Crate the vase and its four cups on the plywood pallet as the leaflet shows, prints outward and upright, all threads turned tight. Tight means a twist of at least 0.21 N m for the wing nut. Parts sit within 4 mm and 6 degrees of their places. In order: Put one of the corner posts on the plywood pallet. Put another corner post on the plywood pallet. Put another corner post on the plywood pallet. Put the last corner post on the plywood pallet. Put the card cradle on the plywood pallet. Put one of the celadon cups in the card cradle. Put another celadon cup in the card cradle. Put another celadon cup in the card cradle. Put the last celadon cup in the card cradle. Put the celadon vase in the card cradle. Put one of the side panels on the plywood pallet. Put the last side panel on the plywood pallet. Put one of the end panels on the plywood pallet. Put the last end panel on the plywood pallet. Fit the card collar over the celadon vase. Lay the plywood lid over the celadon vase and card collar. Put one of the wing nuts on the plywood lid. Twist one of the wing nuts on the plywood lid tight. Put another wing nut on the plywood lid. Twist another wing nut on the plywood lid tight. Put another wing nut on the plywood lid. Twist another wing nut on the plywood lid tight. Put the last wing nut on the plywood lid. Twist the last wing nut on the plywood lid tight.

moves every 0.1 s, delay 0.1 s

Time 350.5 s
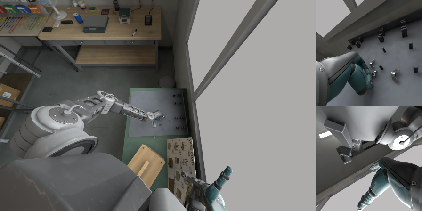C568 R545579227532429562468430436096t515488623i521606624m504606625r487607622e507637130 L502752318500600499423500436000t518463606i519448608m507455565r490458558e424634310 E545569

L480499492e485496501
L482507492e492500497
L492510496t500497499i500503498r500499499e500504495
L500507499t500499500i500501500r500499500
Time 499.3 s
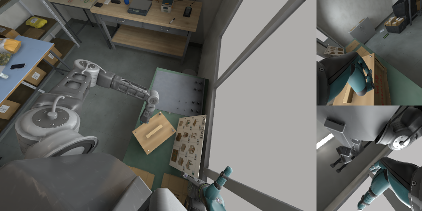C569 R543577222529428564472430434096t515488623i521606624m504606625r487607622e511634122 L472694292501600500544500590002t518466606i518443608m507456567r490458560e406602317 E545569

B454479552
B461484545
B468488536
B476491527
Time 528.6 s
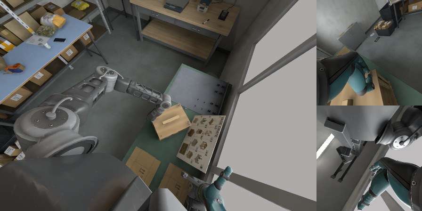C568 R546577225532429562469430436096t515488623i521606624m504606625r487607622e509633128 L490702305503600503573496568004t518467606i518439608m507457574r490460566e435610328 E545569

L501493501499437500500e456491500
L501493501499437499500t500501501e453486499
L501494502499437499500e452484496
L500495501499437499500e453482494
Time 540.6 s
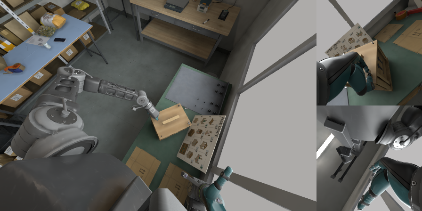C568 R545576225532429562469430436096t515488623i521606624m504606625r487607622e509633129 L490702306498600504433496574005t518467606i518438608m507457574r490460566e402605322 E545569

L501499498500557500500t498501500
L501499498500562500500
L500500498500564500500
L500500499500564501500t499500500i500501500
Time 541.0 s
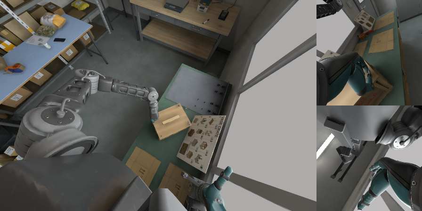C568 R546576225532429562469430436096t515488623i521606624m504606625r487607622e508634128 L490702305502600504509496600006t517468606i518438608m507457574r490460566e417611325 E545569

L499500499501564501500e546504505
L499499499501564501500
L499499499501563501500t500499500i500501500
L499499499500533501500
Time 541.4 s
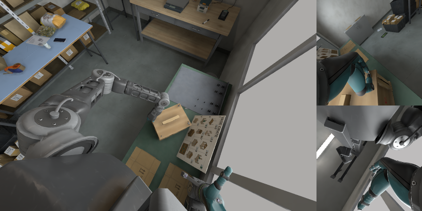C568 R546576225532428562469430435096t515488623i521606624m504606625r487607622e508634129 L490702305504600502583495555006t516468607i518438608m507457574r490460566e433612326 E545569

L500498500499485501500t501500500
L500497501499450500500
L501495501499438500500e464495500
L501493500499437500500i500499500
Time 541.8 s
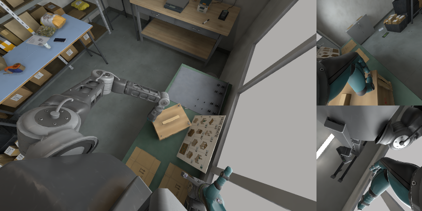C568 R546576225532429562469430436096t515488623i521606624m504606625r487607622e509633128 L490701305502600504549496587005t517468607i518439608m507457574r490460566e426612326 E545569

L502492501499437500500
L501494501499437500500
L500495502499437499500
L500496502499441499500
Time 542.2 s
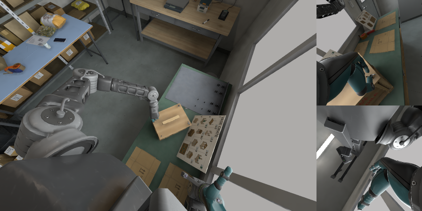C568 R546576225532429562469430436096t515488623i521606624m504606625r487607622e509633128 L490699305499600504474496596006t517468607i518438608m507457574r490460566e412609324 E545569

L500498501499449499500e469481496
L501499500499455499500
L500499500499459499500e476495489
L500499499499462499500e475506481
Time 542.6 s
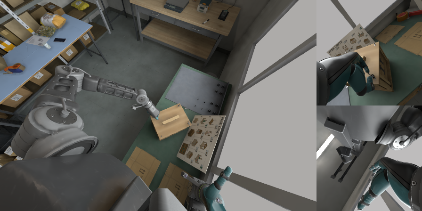C568 R545577226532429562469430436096t515488623i521606624m504606625r487607622e509634128 L490699306497600502413496550006t517468607i518438608m507457574r490460566e396602321 E545569

L500500499500465499500e476512475
L500500499500465499500
L499500500500463500500
L500500500500461500500e481528458
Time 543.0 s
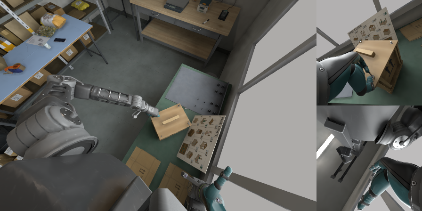C568 R545577225532428562469430436096t515488623i521606624m504606625r487607622e509633128 L490699306497600500400497501006t517468607i518438608m507457574r490460566e388608310 E545569

L501500500500458500500
L500501500500451500500
L499502501500447500500
L498507501500461500500
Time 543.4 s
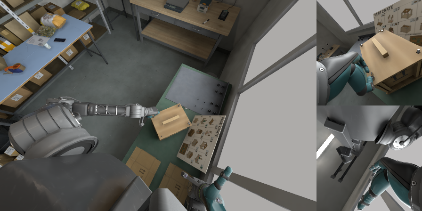C568 R546576226532429562469430436096t515488623i521606624m504606625r487607622e509633128 L490699306498600497415497447006t517468607i518438608m507457574r490460566e383619292 E545569

L499512500501486501500t500497500i500503500
L501510501502519501500t501496498i501504498r500500499
L503504499501544500500t500498500i500502500r499500500
L501500501501551500500t501496498i501504498m500500499r500500499
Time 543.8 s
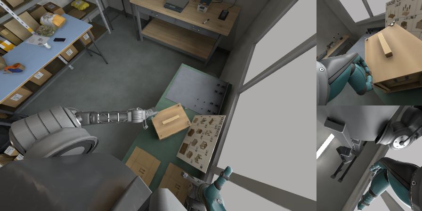C568 R550574227532429562469430436096t515488623i521606624m504606625r487607622e512631131 L494700307497600498417497444002t518465606i518441607m507457574r490460566e389624283 E545569

L500499500500547500500t500492496i501508496m500500497r500500497
L500500500499542500500t500490495i502510495
L499500501499538500500t500492496i502507496m500500497r500500497
L500499501500536500500t500494497i501506497m500500497r500500497
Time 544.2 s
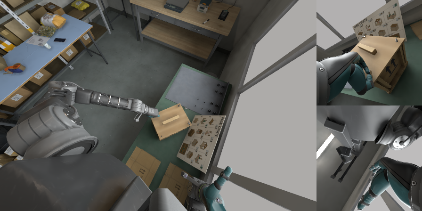C568 R546576226532429562469430436096t515488623i521606624m504606625r487607622e509633128 L490702306497600501401497511000t519463605i519444606m507457571r490460562e390608313 E545569

L500499500500535500500t499497499i500503499m500500497
L500500500500535500500t499499500i500502500m500500497r500500497
L500500500500538500500t498500500i500501500m500500497
L500500499499541500500t497501500i500501500m500499498r500499499
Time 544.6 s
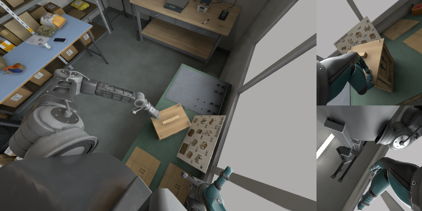C568 R546576225532429562469430436096t515488623i521606624m504606625r487607622e508633128 L490702306498600503418496557000t520462605i518443607m507457567r490460559e398604320 E545569

L500500499499545500500m500499500
L499501498500553500500t497502501i500501500m500500502r500499502
L499501498500559500500m500500503r500500503e541514509
L498501498500562501500i500501499m499500503
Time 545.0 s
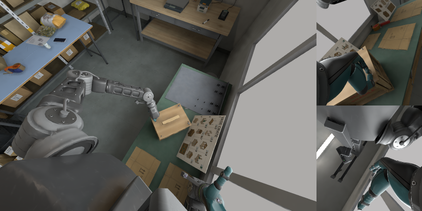C568 R546576225532429562469430436096t515488623i521606624m504606625r487607622e508634128 L490702305501600504475496597000t522463606i518441608m507456568r490459560e410610323 E545569

L498501498501562501500i500501499m499500503r500501502
L498501498501562501500i500501499r500501502
L498501498500559501500m500500502
L497501498500554501500e535500503
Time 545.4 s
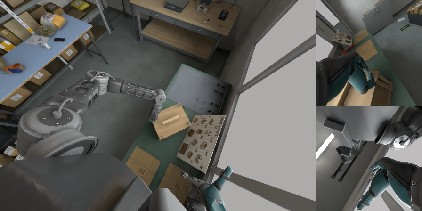C568 R550574227532428562469430436096t515488623i521606624m504606625r487607622e512631130 L495699307503600503548496588000t525463606i518440608m506456570r490460563e428610327 E545569

L497501499501546501500r500500501e529495505
L497501499501540501500t492501500i501503499
L497501499500533501500
L497501500500526501500t490500499m500500499r500499499
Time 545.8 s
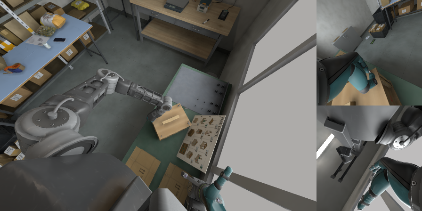C568 R550574227532429562469430436096t515488623i521606624m504606625r487607622e512631130 L495699306504600501591496540000t528463606i518440608m506456571r490460564e441609328 E545569

L497501500500518500500r500499498
L498502501500510500500t489501500
L498502501
Li500502499r500500501
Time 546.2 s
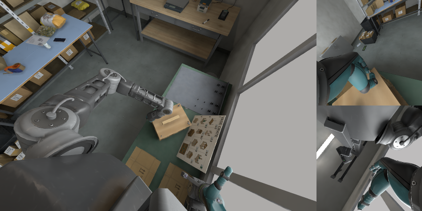C568 R546576225532429562469430436096t515488623i521606624m504606625r487607622e509633128 L490702303505600501596495527000t528462605i518440609m506456570r490459562e438612326 E545569

Lt489502501m500500501
L498502501500500501500t492502501r500501501
L498502502500494501500t492503501i500501499m500500502r500501501
L498502503500487500500t492505501i500499499m500500502r500501502
L498501504500481500500t492505501m500500502r500500503
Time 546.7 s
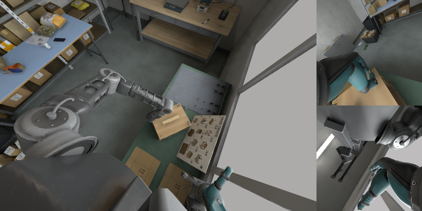C568 R550574227532429562469430436096t515488623i521606624m504606625r487607622e512631130 L495699306504600501593495537001t527464605i518440608m506457572r490460564e441609329 E545569

L498500504500475501500t492505501m500500502r500500502
L498499504499470501500t491505502i500499500
L499496503499468500500t491505501i500499499e482496502
L499492502500468500500t491503500e480493503
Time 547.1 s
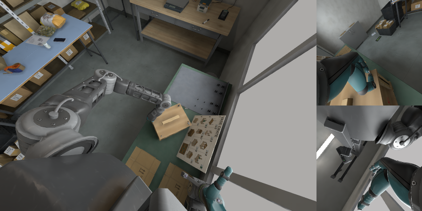C568 R550574227532429562469430436096t515488623i521606624m504606625r487607622e512631130 L494699307503600503571496570007t518469607i518438608m506457574r490460566e436609328 E545569

L500489501499469500500
L501488500499469500500t501499500
L501487500499475500500t504498500
L500486499500487500500
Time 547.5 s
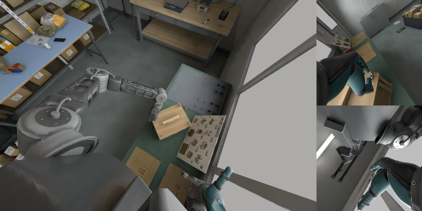C568 R545576225532429562469430436096t515488623i521606624m504606625r487607622e509633128 L490697305501600504536496593007t516469606i518438607m506457574r490460566e422609327 E545569

L500487499i500500501
L500488500
L500491500
hold
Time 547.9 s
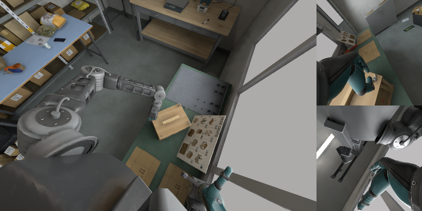C568 R546576225532429562469430436096t515488623i521606624m504606625r487607622e509633128 L490692305501600504533496594006t517468606i518438608m506457574r490460566e420608327 E545569

hold
hold
B502501498
B507502490
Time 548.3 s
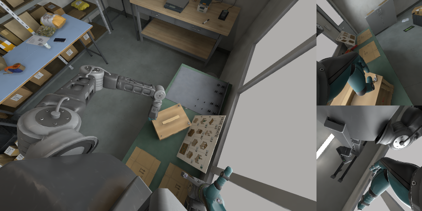C568 R546576225532429562469430436096t515488623i521606624m504606625r487607622e509633128 L490692305501600504533496594006t517468606i518438608m506457574r490460566e420607328 E545569

B515504479
L502499501 B523507466
B532510455
B539513445
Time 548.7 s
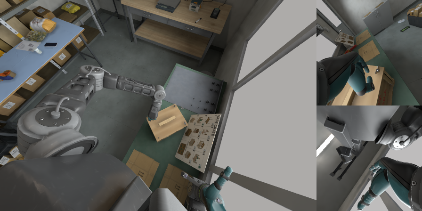C570 R547577224534429561467430437096t515488623i521606624m504606625r487607622e507633128 L494692305501600504537496593006t517468606i518438608m506457574r490460566e426607331 E545569

B545516436
B549520428
B553525423
B554530420
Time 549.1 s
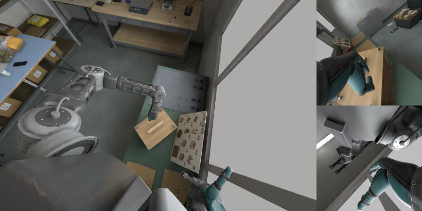C569 R544576224533429562467430437096t515488623i521606624m504606625r487607622e506633126 L491691305501600504536496593006t517468606i518438608m506457574r490460566e417607326 E545569

B553534418
B551536418
B548537420
B543538425
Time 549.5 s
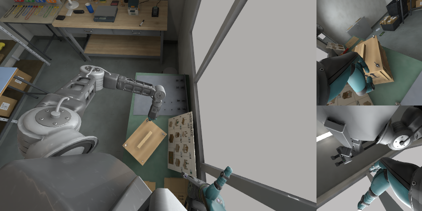C569 R549574225535429560465430438096t515488623i521606624m504606625r487607622e506631130 L498689308502600504539496592006t517468606i518438608m506457574r490460566e430604335 E545569

B536537431
B530534439
B524530447
B518525458
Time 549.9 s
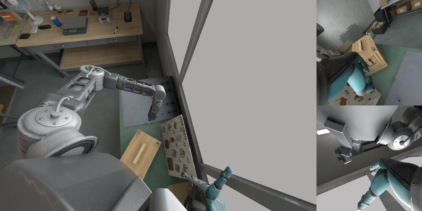C569 R544576226533429562467430436096t515488623i521606624m504606625r487607622e506633129 L490691307501600504536496593006t517468606i518438608m506457574r490460566e420607329 E545569

B512518469
B507511482
hold
hold
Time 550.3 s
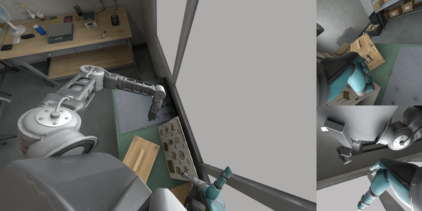C568 R546577226532429562469430435096t515488623i521606624m504606625r487607622e510634128 L490692305501600504533496594006t517468606i518438608m506457574r490460566e421608327 E545569

hold
hold
hold
L497510498500498500500t500506501i499495500
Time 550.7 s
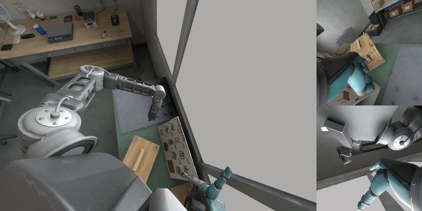C569 R546577226531429562469430435096t515488623i521606624m504606625r487607622e510634128 L490692305501600504533496594006t517468606i518438608m506457574r490460566e421608327 E545569

L493522495500497500500
L487537491499494500500t500505500
L484548489499492500500
L481556487499491500500
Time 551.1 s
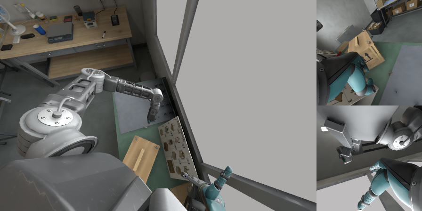C569 R546577226531429562469430435096t515488623i521606624m504606625r487607622e510634128 L486706302501600503525497597014t517474607i517433608m506457574r490460566e419612324 E545569

L481557487499492500500
L482557488499492500500i500500499
L483557489499492500500
L485554489499492500500e509521482
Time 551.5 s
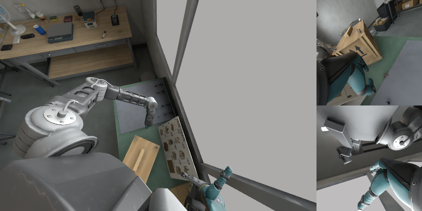C569 R546577226531429562469430435096t515488623i521606624m504606625r487607622e510634128 L479727297500600501515499599014t517474606i517433608m506457574r490460566e419619318 E545569

L487547491500494500500
L493534496500496499500
L497523498
L499511500
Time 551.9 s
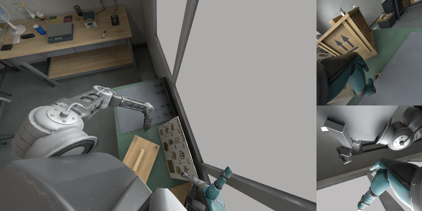C569 R546577226531429562469430435096t515488623i521606624m504606625r487607622e510634128 L475744294500600500508500600014t517474606i517433607m506457574r490460566e424628311 E545569

hold
hold
hold
L501500500
hold
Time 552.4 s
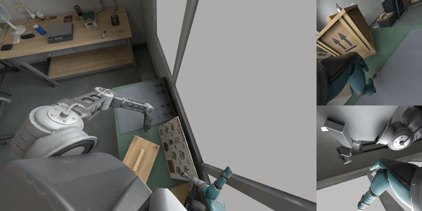C569 R546577226531429562469430435096t515488623i521606624m504606625r487607622e510634128 L475746294501600500508500600014t517474606i517433607m506457574r490460566e425629310 E545569

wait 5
L500500499
hold
hold
hold
L496506499500499500500
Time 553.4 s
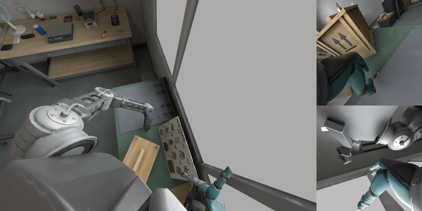C569 R546577226531429562469430435096t515488623i521606624m504606625r487607622e510634128 L475746294501600500508500600014t517474606i517433607m506457574r490460566e425629310 E545569

L493513497500497500500
L491516495500497500500
L493514494500497500500
L495509492
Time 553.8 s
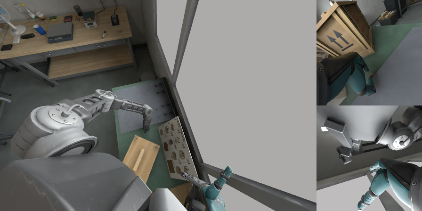C569 R546577226531429562469430435096t515488623i521606624m504606625r487607622e510634128 L472751292500600500504500600014t517474606i517433607m506457574r490460566e425631307 E545569

L498504490
L499500489
L499499489
L499499489
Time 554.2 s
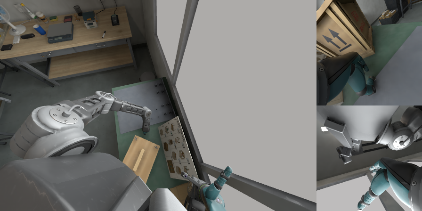C569 R546577226531429562469430435096t515488623i521606624m504606625r487607622e510634128 L471752288500600500503500600015t517474606i517433607m506457574r490460566e424632306 E545569

L500499488
L500496489
L500492492
L500489498500505500500
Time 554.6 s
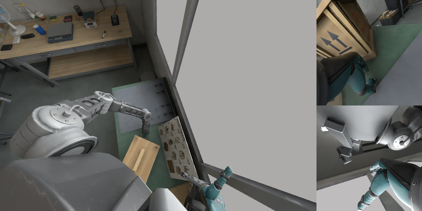C569 R546577226531429563469430435096t515488623i521606624m504606625r487607622e510634128 L471751284501600500503500600015t517474606i517433607m506457574r490460566e423632305 E545569

L501489502500510501500
L504491506500515501500
L504494506500517500500
L504496507500517500500
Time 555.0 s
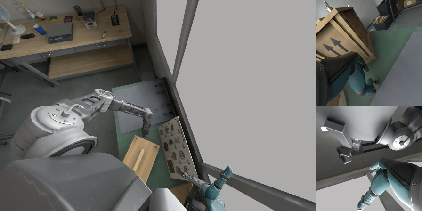C568 R546577226531429562469430435096t515488623i521606624m504606625r487607622e510634128 L472747285500600500522500598015t517474606i517433607m506457574r490460566e425630308 E545569

L502496506500516500500
L503497505500513500500e512498505
L502498503500509500500
hold
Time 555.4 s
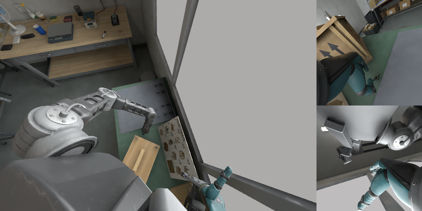C569 R546577226531429562469430435096t515488623i521606624m504606625r487607622e510634128 L473746287500600500539500592015t517474606i517433607m506457574r490460566e428630309 E545569

L500500500
hold
hold
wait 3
L499501500500505500500t500498500i500502500
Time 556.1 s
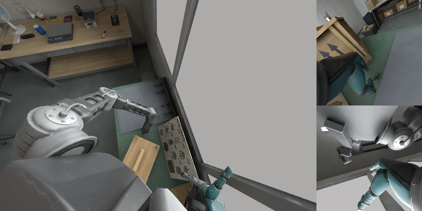C569 R546577226531429562469430435096t515488623i521606624m504606625r487607622e510634128 L473746287500600500540500592015t517474606i517433607m506457574r490460566e429630310 E545569

L498503501500510500500t500496499i500504499m500500497r500500497
L497506501500517500500t500498500i500501500m500499500r500500499
L495507501500523500500t500501500i500499500m500500501r500500501
L495507500501523501500
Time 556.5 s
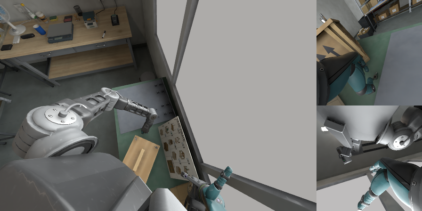C569 R546577226531429562469430435096t515488623i521606624m504606625r487607622e510634128 L472747288501600500556500583011t517471606i518435607m506456573r490460564e434631309 E545569

L496507501501519500500t500501500
L497510501500512500500
L498512501500506500500
L499512499
